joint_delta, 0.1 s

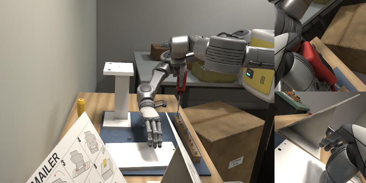R joints 69 22 -89 67 -18 26 85, 612 191 65, 0 47 -88, 0 88 47, 97, tips 10 -5 132, 25 109 135, 7 108 136, -11 109 131. L joints 90 39 -76 120 104 -49 -8, 439 -99 213, -10 2 -100, 26 97 0, 35, tips 14 -25 133, 24 -76 135, 5 -76 135, -11 -47 60. Torso joints 684. Base. Camera 805 1023 590, -13 -93 -35, -99 12 6

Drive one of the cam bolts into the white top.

R475491518484504513472506t498487497m500500500r500500500 L503500492497504507494485t511452479i499526492m500526489r500500500 T499 B500500500
